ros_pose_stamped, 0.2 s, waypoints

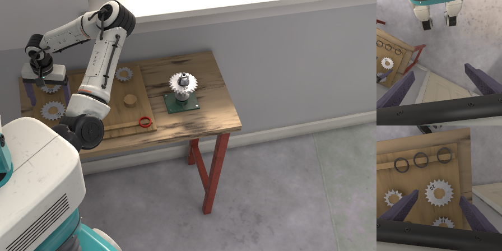R 392 -398 87, 0 0 -100, 80 59 0, 105. L 371 -37 394, 0 0 -100, 0 100 0, 128. Camera -546 210 1403, 32 -51 -80, -79 -61 7
right_pose: {position: {x: 0.3917, y: -0.3979, z: 0.0871}, orientation: {x: -0.450, y: -0.893, z: 0.000, w: 0.002}}
right_gripper: {position: 0.1051}
left_pose: {position: {x: 0.3706, y: -0.0369, z: 0.3944}, orientation: {x: 0.000, y: 1.000, z: 0.000, w: 0.001}}
left_gripper: {position: 0.1280}

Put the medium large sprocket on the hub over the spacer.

right_pose: {position: {x: 0.3922, y: -0.3993, z: 0.0775}, orientation: {x: -0.450, y: -0.893, z: -0.001, w: 0.002}}
left_pose: {position: {x: 0.3708, y: -0.0372, z: 0.3944}, orientation: {x: 0.000, y: 1.000, z: 0.000, w: 0.000}}
